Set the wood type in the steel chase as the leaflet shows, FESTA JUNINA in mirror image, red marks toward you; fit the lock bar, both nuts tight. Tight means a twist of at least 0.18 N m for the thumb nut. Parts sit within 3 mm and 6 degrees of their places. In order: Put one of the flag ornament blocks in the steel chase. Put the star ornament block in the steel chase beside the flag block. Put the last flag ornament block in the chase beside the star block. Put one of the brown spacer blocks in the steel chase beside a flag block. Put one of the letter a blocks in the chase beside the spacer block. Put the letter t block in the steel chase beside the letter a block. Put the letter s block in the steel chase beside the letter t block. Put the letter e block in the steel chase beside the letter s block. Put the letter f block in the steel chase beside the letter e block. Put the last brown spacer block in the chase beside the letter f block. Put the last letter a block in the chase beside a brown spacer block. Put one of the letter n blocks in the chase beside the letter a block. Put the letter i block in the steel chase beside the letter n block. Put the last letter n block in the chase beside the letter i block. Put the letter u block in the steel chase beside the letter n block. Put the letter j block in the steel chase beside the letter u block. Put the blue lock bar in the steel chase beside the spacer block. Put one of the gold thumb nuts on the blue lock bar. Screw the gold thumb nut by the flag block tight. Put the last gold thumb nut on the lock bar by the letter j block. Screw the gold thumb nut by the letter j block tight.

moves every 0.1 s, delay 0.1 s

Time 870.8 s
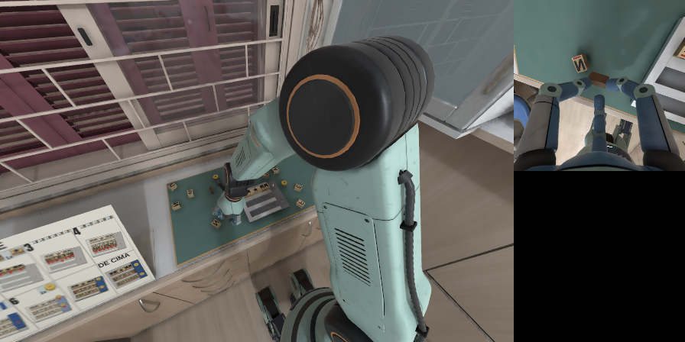C549 R471653323476597499596524511024t500478646i516511645m484509645e521520287

R495512494499508502500
R499504498
hold
hold
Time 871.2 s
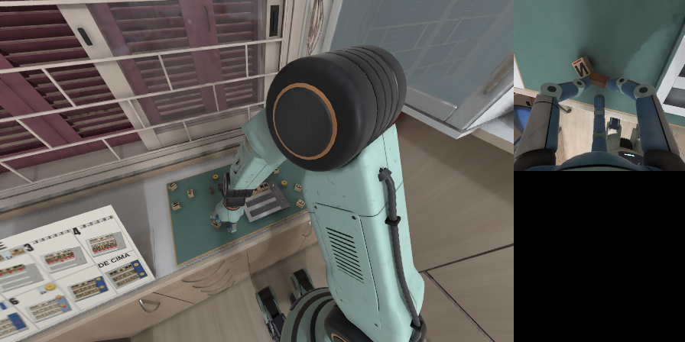C549 R469658320474597500597526500024t500478646i516511645m484509645e518522289

R500504500
R500508500
R500508500
R500506500
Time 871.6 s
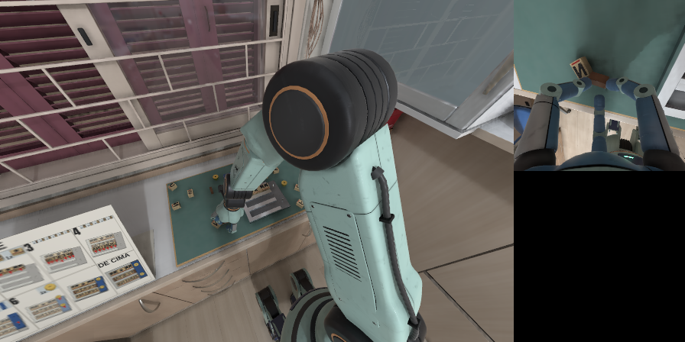C549 R469660320474597500597526500024t500478646i516511645m484509645e517523290

R500504500
hold
R500501500
hold
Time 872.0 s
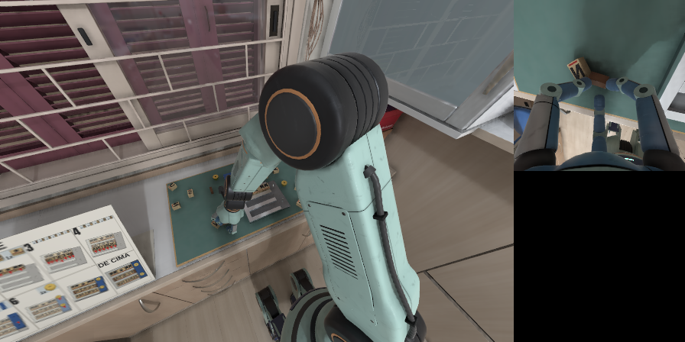C549 R469661320474597500597526501024t500478646i516511645m484509645e516524291

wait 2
Rt500501500i500499500m499501501
Rt500497500i504501501m495503501
Rt500492500i509504501m491505501
Rt500491500i510505501m490506501
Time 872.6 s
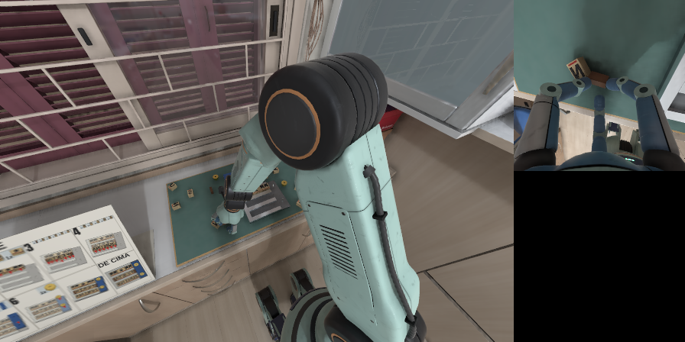C549 R469661320474597500597526501028t500477646i518511646m482511646e516524291

hold
hold
hold
Rm499500500
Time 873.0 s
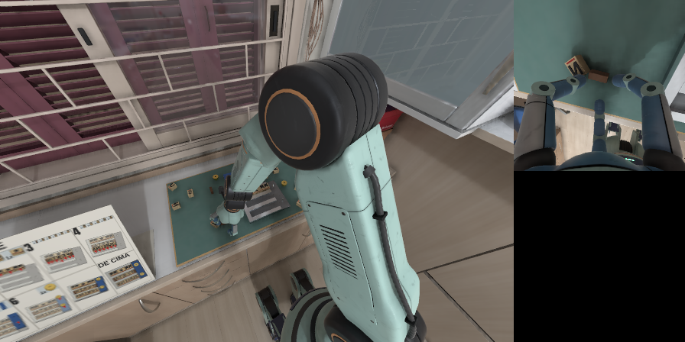C549 R469661320474597500597526501046t500469646i527516647m473516646e516524291

R500497500
R500492500
R500486500
R500482500
R500485500
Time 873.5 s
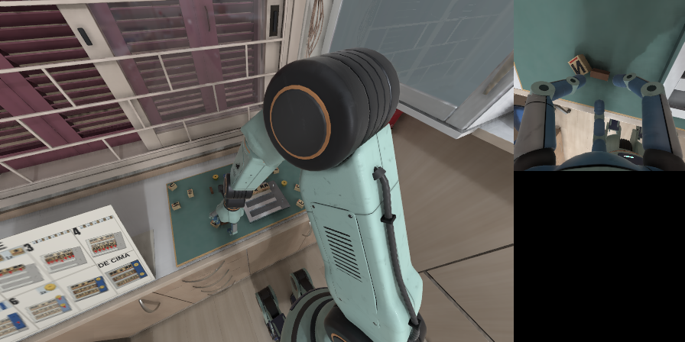C549 R469659320474597500597526501047t500469646i527516647m473516646e517522289

R500493500
hold
hold
R496493508502495499500t500501500i498498499m502499499
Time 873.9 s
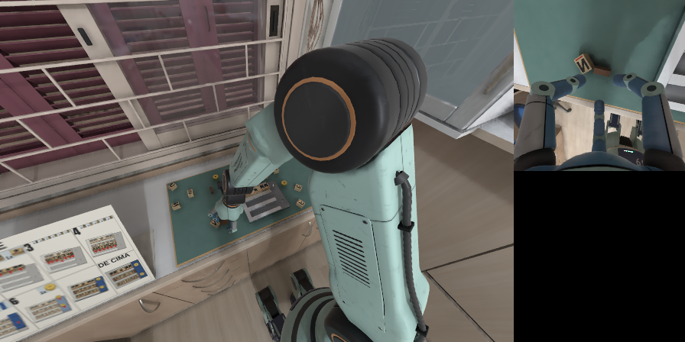C549 R469654320474597500597526501047t500469646i527516647m473516646e519520287

R491487518503489497500t500504499i494497498m506497498
R486485529505477495500t500501500i498499500m502499500
R482485538507466494500t500503499i496498499m504498499
R481489542508459492500t500500501i500500501m500500501
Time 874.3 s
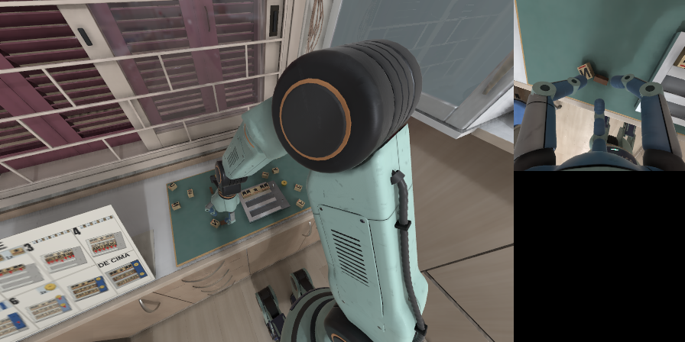C549 R465649328478597500595522520040t500471646i523514645m476514645e518521288

R480495542508456492500t500499501i502501501m498501501
R479501543506454492500t500499501
R480504543505455492500
R481510541503458493500
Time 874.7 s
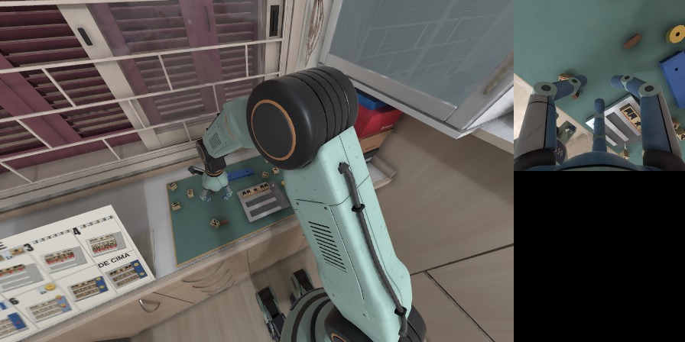C549 R457647346489599500564507577042t500471647i524514646m475514646e510530297

R482516537502464494500
R486518529502475496500
R490515519501487498500
R496508510501494499500
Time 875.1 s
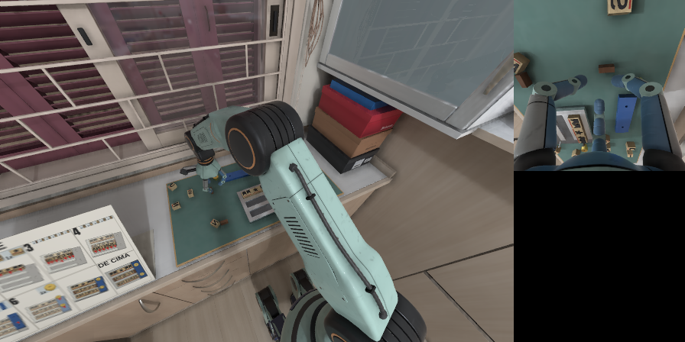C549 R450653362499600499516501599043t500471647i525515647m474515646e501546307

hold
R500500500
hold
R499501500t500498500i502501500m498501500
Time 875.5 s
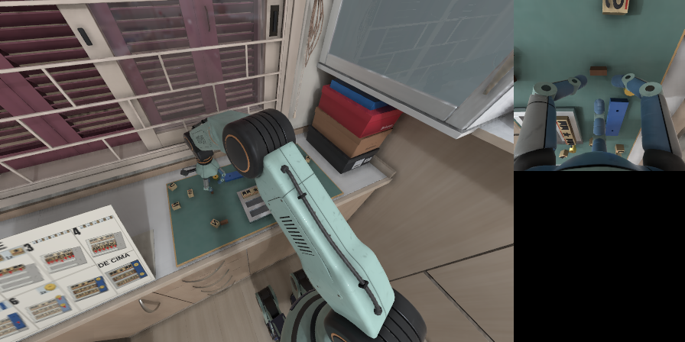C549 R448655365500600500511500599043t500471647i525515647m474515646e499549308

R499508500
R500515499
R500517499
R500514499
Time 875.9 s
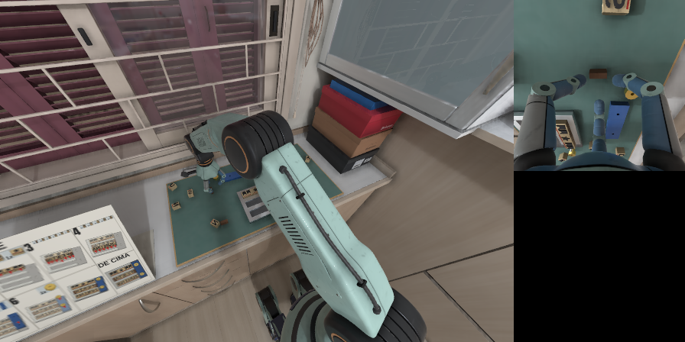C549 R448658364500600500511500599046t500469647i527516647m473516646e499551309

R500508500
R500504500
hold
hold
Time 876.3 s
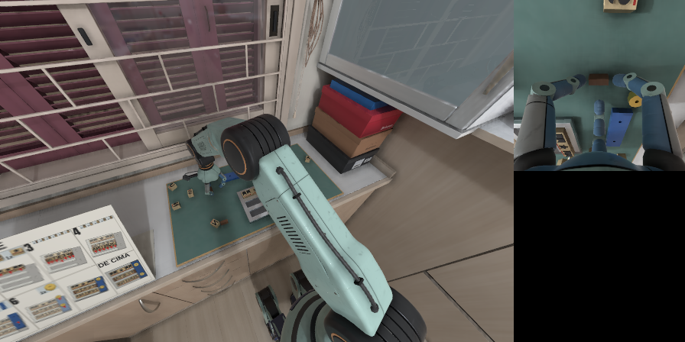C549 R448662364500600500511500599047t500469647i527516647m472516646e498553310

hold
Rt500511500i490494500m510494500
Rt500503499i496498499m504498499
Rt500504500i497498500m503498500
Ri500499500m504498500
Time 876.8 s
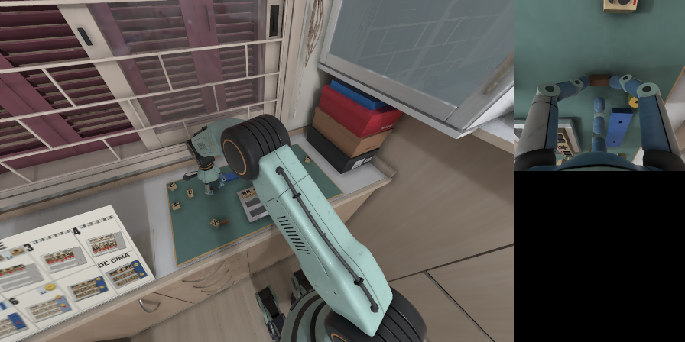C549 R448662364500600500511500599035t500475647i522513647m478513647e498553310

Rt500499500i501500500m503498500
Rm504498500
Rt500502499i497499499m501499499
Rt500505499i495497498m503498498
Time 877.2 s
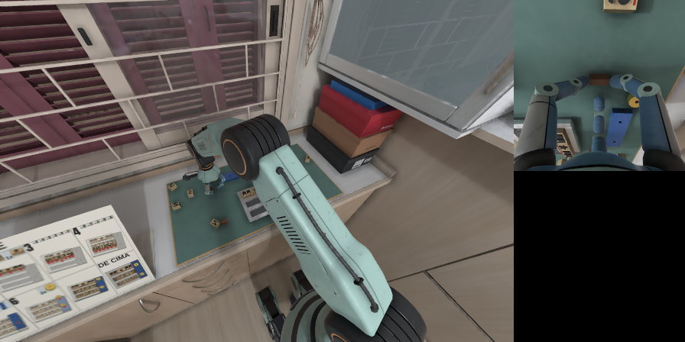C549 R448662364500600500511500599034t500473646i523513646m481511646e498553310

R502495499m502499499
R505485498
R513476494501500501500i497497499
R526472488502500501500
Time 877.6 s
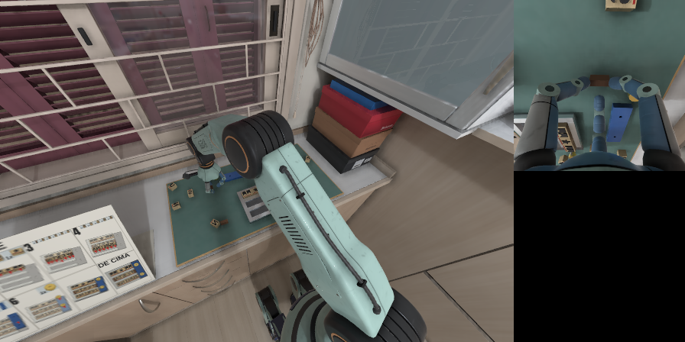C549 R450658363500600500511500599030t500476646i521513646m483510645e499550309

R538474483503500501500
R548482478504500501500
R553492476505499502500
R555498475505499502500
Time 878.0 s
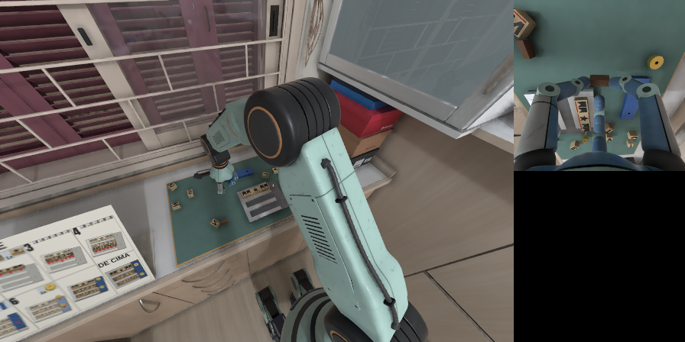C549 R468649356497600506511494599030t500476646i520513646m483510645e510533301

R550504477504500501500
R543510480503500501500
R532515485
R522517490
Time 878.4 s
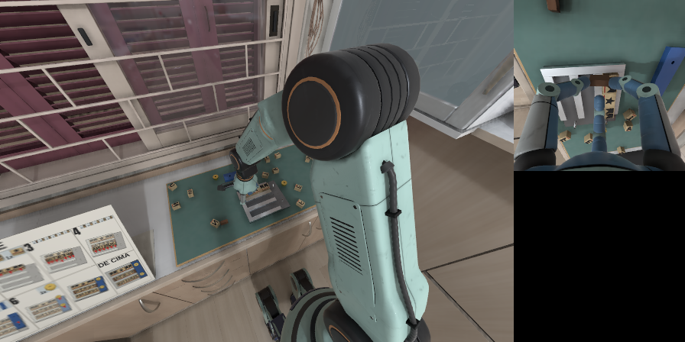C549 R488651347494599512511488599030t500476646i520513646m483510645e522522293

R512513495500500499500
R505506498
Ri498496499
hold
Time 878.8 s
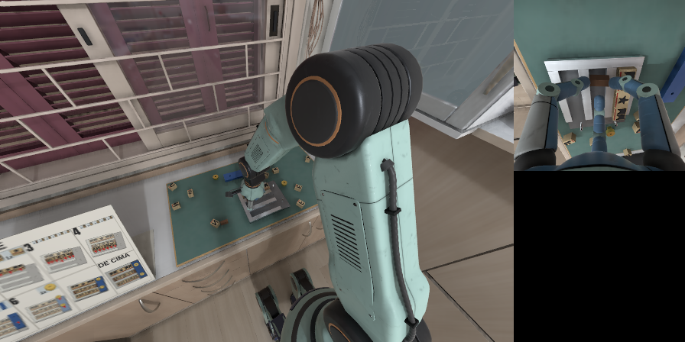C549 R493656345494599512510488599030t500476646i520513646m483510645e523523294

R499500500
R499502500500499500500
R499505500500497500500
R499506499499497500500
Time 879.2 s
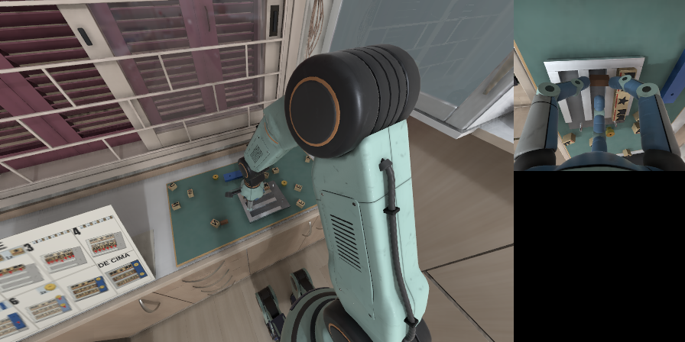C549 R493656345494599512509488599030t500475646i521513646m483510645e523523294

R499504498
R500503499497500499500
R499504502493500497500
R498505503491500496500
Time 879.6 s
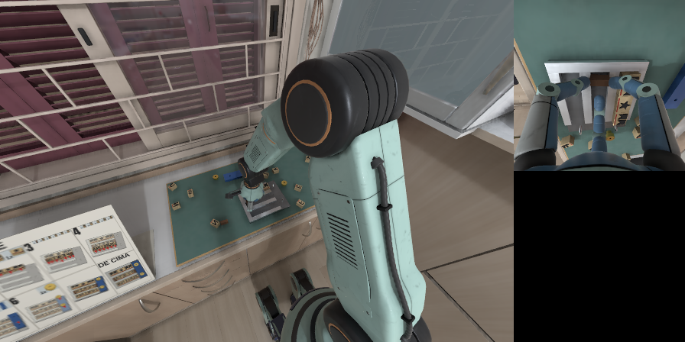C549 R492658344495599510507491599030t500476646i521513646m483510645e522524296

R497505502492500497500t500502500i497499500m501499500
R497504500495500498500
R497503500
R498503500
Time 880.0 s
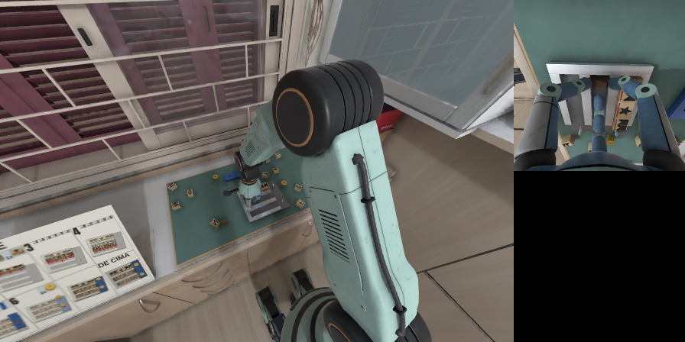C549 R491659344499600499507501600026t500478646i519512646m483510645e520528300

hold
R499503500
hold
hold
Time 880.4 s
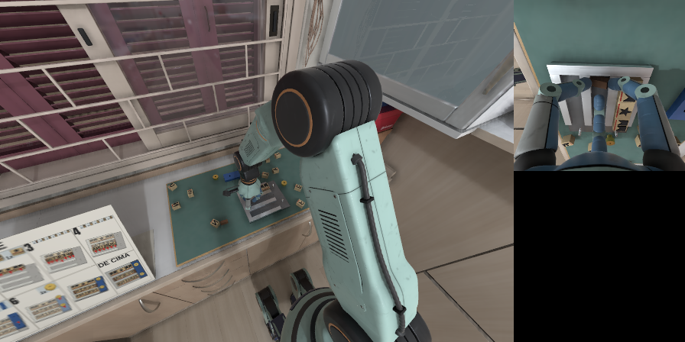C549 R491659344500600498507502600026t500478646i518513646m484509645e519528300

R500499501
R501496502500500500500
R501493502495499499500t500502500i498497499m501499500
R499491503490499498500m502499500
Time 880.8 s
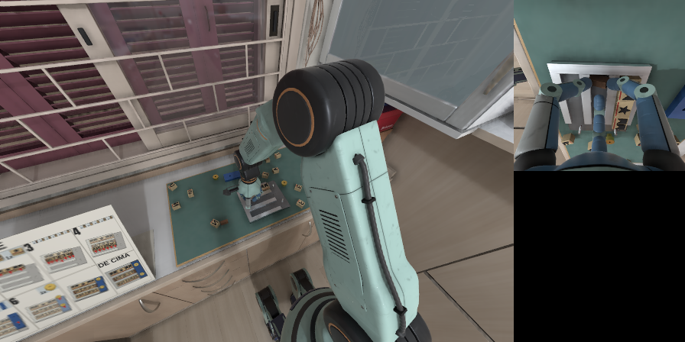C549 R491658345500600497507503600025t500478646i518511646m484509645e520528299

R499494504487499497500i498498499
R500499503488499497500t500502500
R500500502493499499500i498499500m501499500
Rt500500501i500500501m500500501
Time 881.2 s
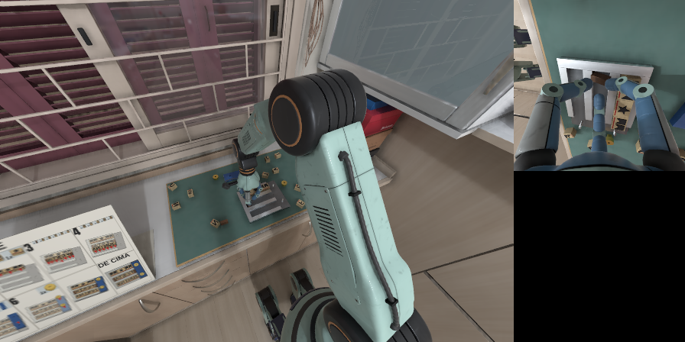C549 R491656345504598480505520598020t500481646i516509645m485508645e519532304

R500500500499500500500i502501502m497502502
Ri502501501m497502501
hold
hold
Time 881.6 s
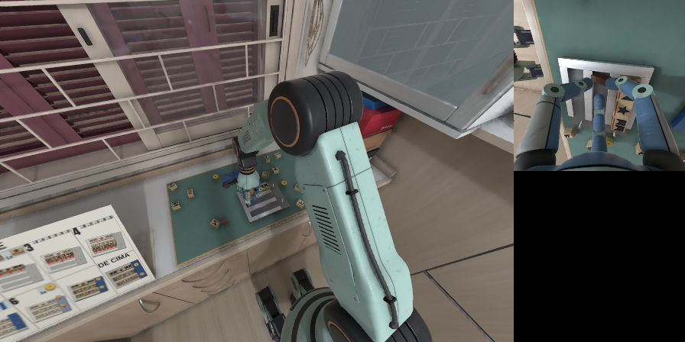C549 R491656346504598479505521598023t500480647i517510647m483510647e519533305

hold
R501498499505501501500t500496500i503502500m497502500
R502497497510502503500t500490500i508505500m492505500
R503497496514503504500
R504499496516503504500i506503500
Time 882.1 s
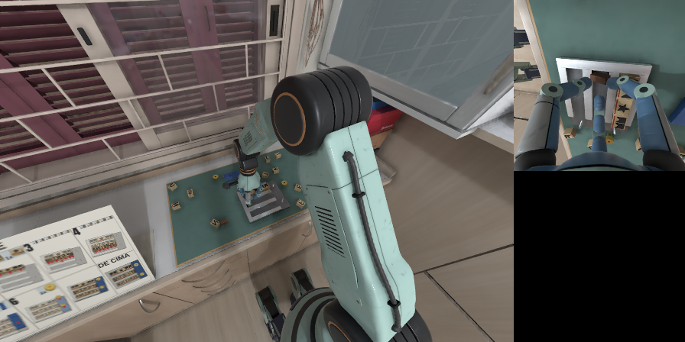C549 R491656345502599484506516599027t500478647i518511646m481511646e520530302

R503500496516503504500
R502502496515503504500
R502504498511503503500
R501505499506501502500
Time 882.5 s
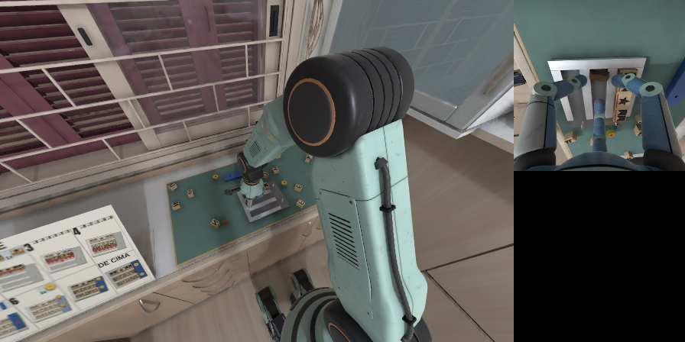C549 R492655344496600507510494599042t500470647i525515646m475515646e523523294

R500506499
R501506499501500500500
R500505500
R500504500
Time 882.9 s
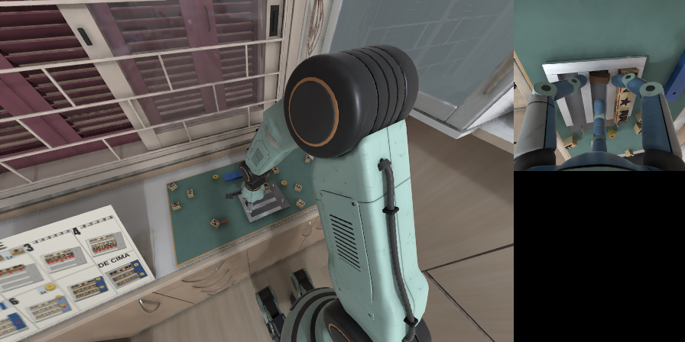C549 R493658344493599515512486598043t500470647i525515646m475515646e523523294

hold
hold
R500501501t500505500i496498500m504498500
hold
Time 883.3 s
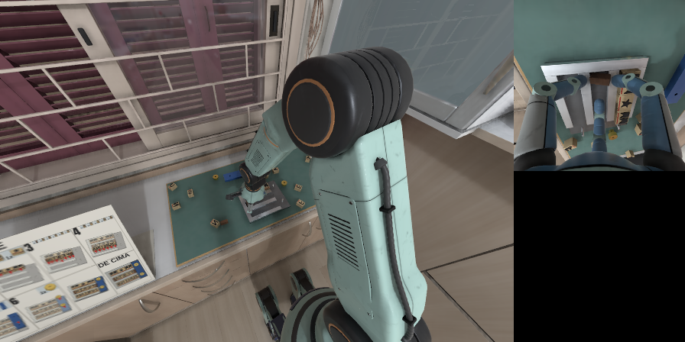C549 R493659344493599515512486598043t500470647i525515646m475515646e522524295

R500501501t500505500i496498500m504498500
Rt500505500i496498500m504497500
Rt500502500i496497500m504497500
Rt500501500i499499500m500499500
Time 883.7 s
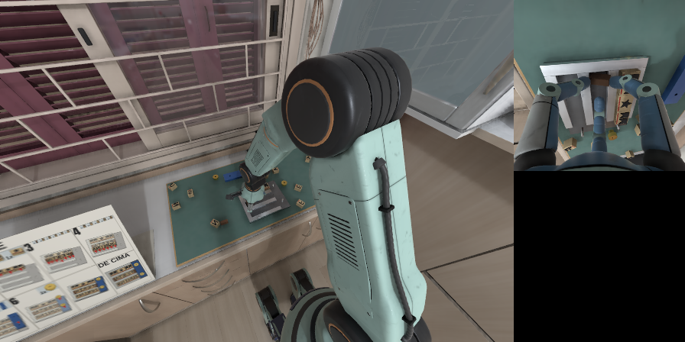C549 R493659344493599515512486598032t500476647i521513647m480512647e522524295

Rt500503498i495497497m503498498
Rt500504498i495496497m504498498
Rt500506498i494496497m505498498
R500499500i496495499
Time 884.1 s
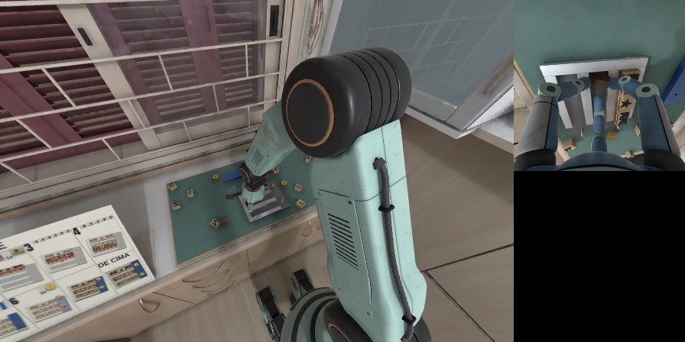C549 R493659344493599515512486598027t500477646i519513646m483510645e522524295

R500498501497500499500
R500498502494499498500i496496499
R500498503492499497500
R500497502490499496500
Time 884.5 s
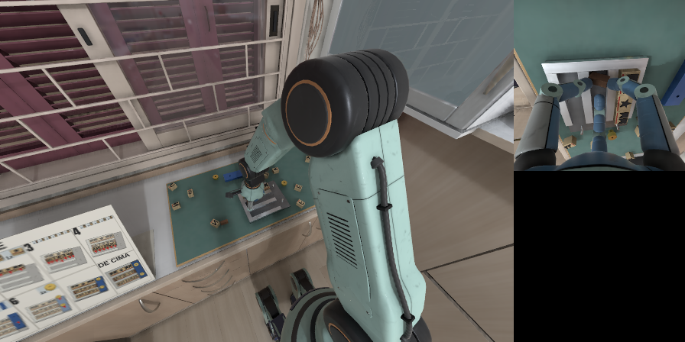C549 R493658345495599511511490599023t500479646i518512646m485509644e522524296

R499497502490499496500
R499498502491498497500
R499499501494499498500
hold
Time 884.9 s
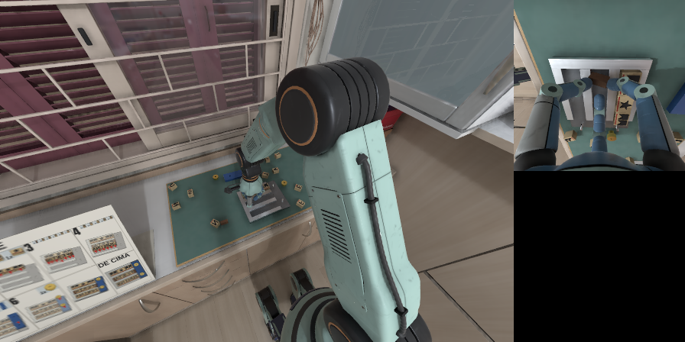C549 R493657345501600496509504600023t500479646i517512646m485509644e521527299

R500500500
hold
hold
R499500500499498498500
R497500501498495495500
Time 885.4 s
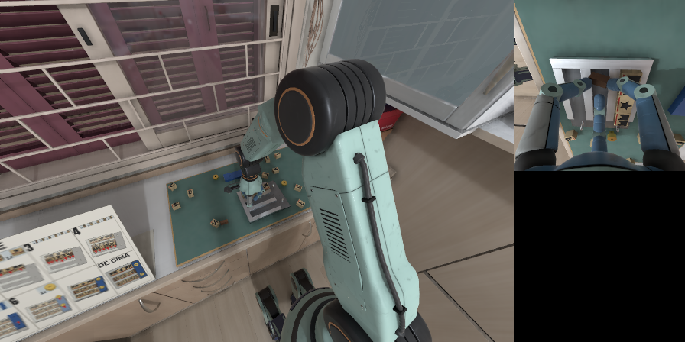C549 R493657345501600495509505599023t500479646i517512646m485509644e520528300

R496500501497494493500
R497500501496494492500
R497500501496494493500
R497501501497495494500
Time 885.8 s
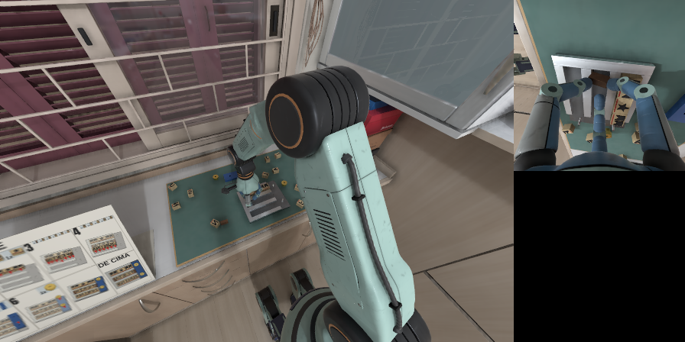C549 R492657345511599491502509600023t500479646i517512646m485509644e517531302

R498501501499497497500
R499502500
hold
hold
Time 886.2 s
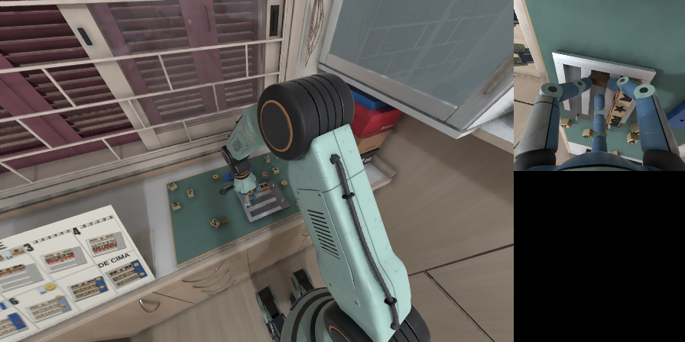C549 R491657346517598489497512599023t500479646i517512646m485509644e515533303

hold
R500500499500500499500
R500500498
R500500499500499499500
R500501500499499499500
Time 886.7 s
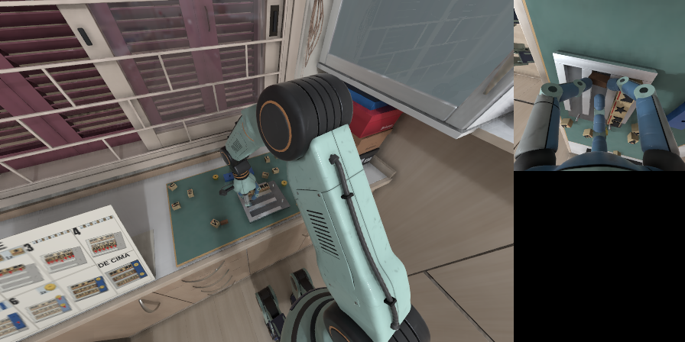C549 R491658345517598489497512599023t500479646i517512646m485509644e514533303

R500502500
R500503500499501499500
R499502500
R499502500498500500500
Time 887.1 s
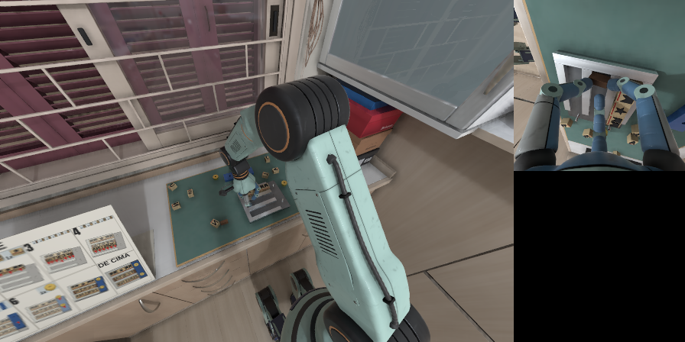C549 R491658345518598488497513599023t500480646i517512646m485509644e514534304

hold
hold
R500502500500500499500
R499502500499501498500
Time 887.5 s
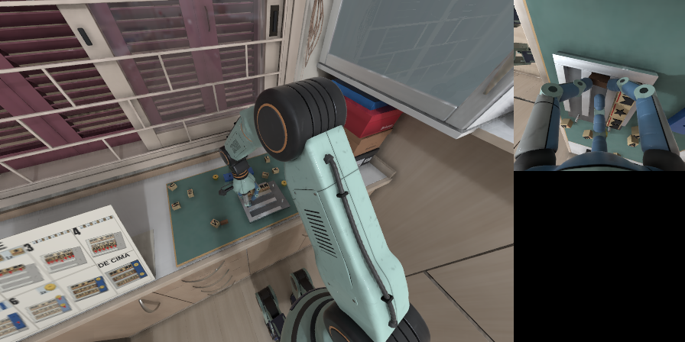C549 R491659345519597486497514599023t500480646i516512646m485509644e514535304

R498502500
R499503500498501499500
hold
R500503499499500499500
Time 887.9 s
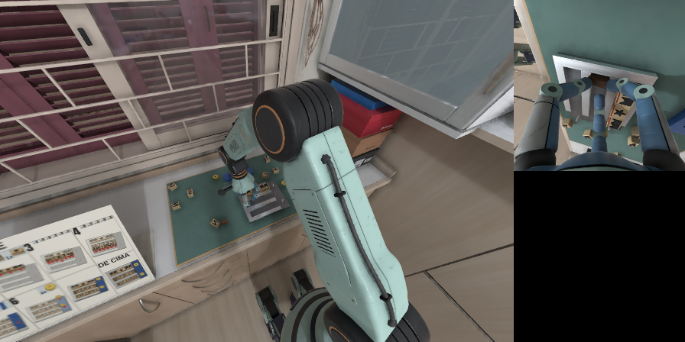C549 R490659345520597485499515599022t500479646i515512645m485509644e513536305

hold
hold
Rt500503499i501497499
Rt500501499i502498500m498501501
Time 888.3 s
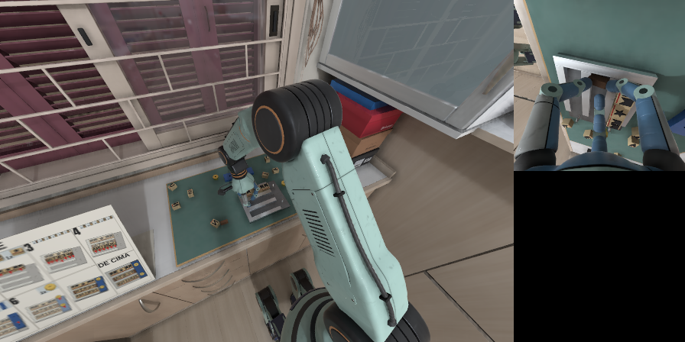C549 R490659345520597485499516599022t500479646i514512645m485509644e513536305

Rt500498500i506500501m494503502
Rt500495500i508501502m492504502
Rt500495501i509501503
Rt500496501i511501503m496502501
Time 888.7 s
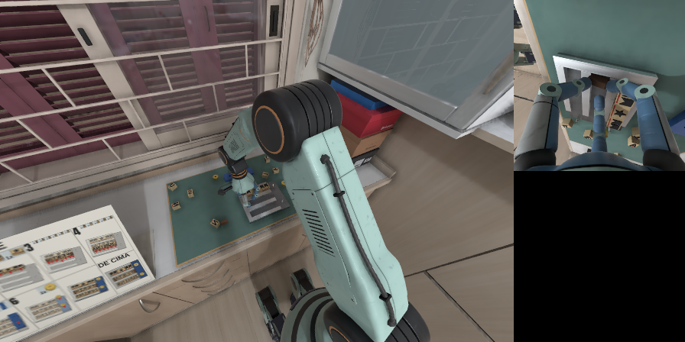C549 R490659345520597485499516599027t500477646i515512644m481511646e513536305

Ri512502503
R500502499i513502503
R500501499i515502503
R500496499i515502504
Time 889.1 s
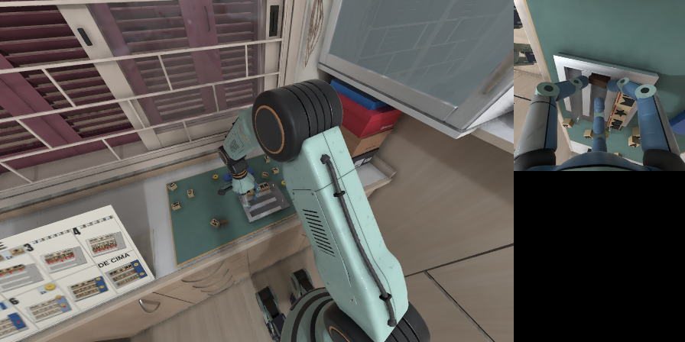C549 R490659345520597485499516599033t500473647i517513645m478513647e513535305

R499492500i513502503
R500493500i501501501
Ri494500499
Ri493499499
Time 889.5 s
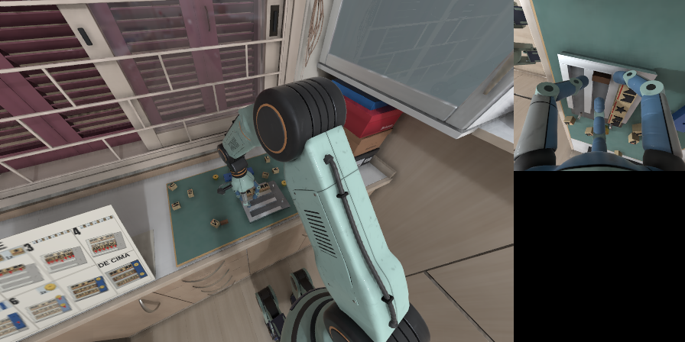C549 R490656345520597484499516599042t500473647i531514648m477513647e513534304

Ri494499499
Rt500497500i500501499m497502500
R500496500
R501491502
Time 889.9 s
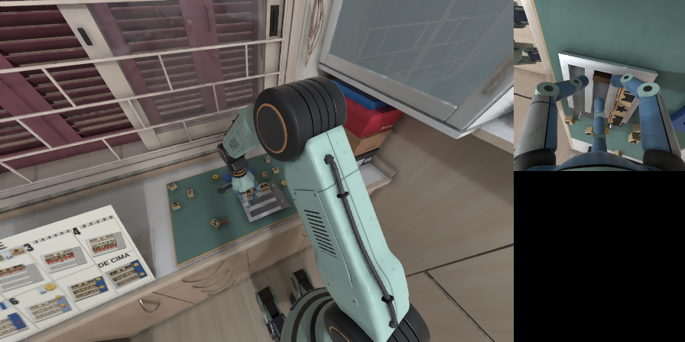C549 R490656345521597484499516599038t500472647i524514647m477513647e513534304

R509485508501501500500
R519481516501503500500
R532483526502507501500
R543487536504511501500
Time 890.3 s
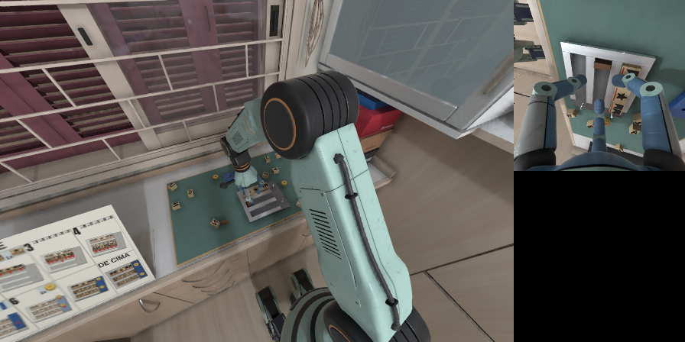C549 R493651347520597485500515599043t500470647i526515647m475515647e517532303

R549493540505514501500
R550498542506515501500
R551500542506516502500
R551500542506518502500
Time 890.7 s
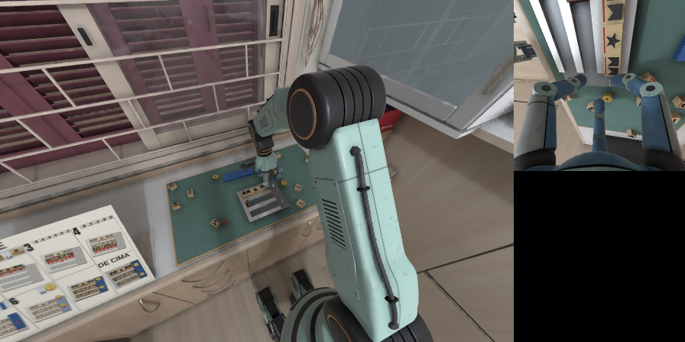C549 R514647365515598488520509598043t500470647i526515647m475515647e527532308

R551501542506519502500
R550501542506519502500
R550500541506518502500
R550500541505518503500
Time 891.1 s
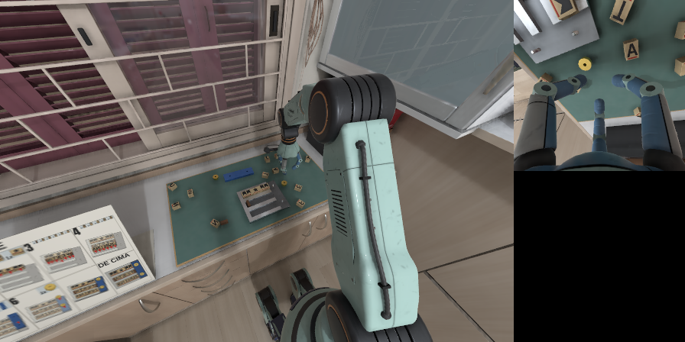C549 R536647384508599492546503589043t500470647i526515647m475515647e537537316

R550501541505517503500
R550503541504516503500
R544509537503513502500
R537516531503510501500
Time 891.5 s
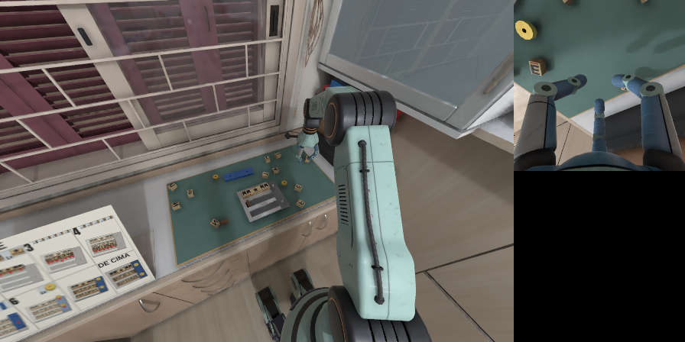C549 R558647402502600497568501574043t500470647i526515647m475515647e549549325

R528519523503506501500
R519517516502503501500
R509510508501502500500
R502504503
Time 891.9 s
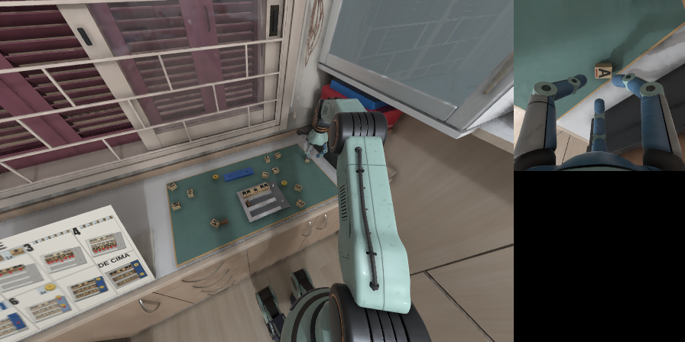C549 R570653412500600499575501566043t500470647i526515647m475515647e557563332

hold
hold
R498508500500499500500t500498500i501501500m498501500
R497516501500498500500
